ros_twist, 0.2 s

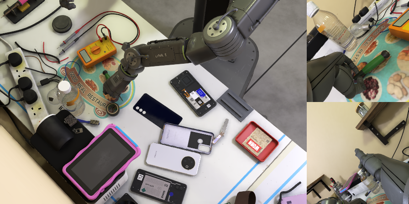R 353 -331 233, 47 88 4, 87 -47 17, 0, tips 54 80 67, 20 68 88, 4 70 93, -11 66 89, -26 57 76. L 507 -159 10, 0 0 -100, -83 56 0, 1, tips 15 -28 91, 16 -45 91, 6 -38 52, -9 -36 47, -18 -35 42. Base. Camera 989 266 1380, -34 -20 -92, -44 90 -3

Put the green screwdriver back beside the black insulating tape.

right_twist: {linear: {x: 0.000, y: 0.000, z: 0.000}, angular: {x: 0.00, y: 0.00, z: 0.00}}
right_gripper: {position: 0.000}
right_thumb: {thumb_x: 0.000, thumb_y: 0.000, thumb_z: 0.000}
right_index: {index_x: 0.000, index_y: 0.000, index_z: 0.000}
right_middle: {middle_x: 0.000, middle_y: 0.000, middle_z: 0.000}
right_ring: {ring_x: 0.000, ring_y: 0.000, ring_z: 0.000}
right_little: {little_x: 0.000, little_y: 0.000, little_z: 0.000}
left_twist: {linear: {x: 0.000, y: 0.002, z: -0.023}, angular: {x: 0.00, y: 0.00, z: 0.00}}
left_gripper: {position: 0.000}
left_thumb: {thumb_x: 0.000, thumb_y: 0.000, thumb_z: 0.000}
left_index: {index_x: -0.001, index_y: -0.002, index_z: 0.006}
left_middle: {middle_x: 0.000, middle_y: 0.000, middle_z: 0.000}
left_ring: {ring_x: 0.000, ring_y: 0.000, ring_z: 0.000}
left_little: {little_x: 0.000, little_y: 0.000, little_z: 0.000}
cmd_vel: {linear: {x: 0.000, y: 0.000}, angular: {z: 0.00}}
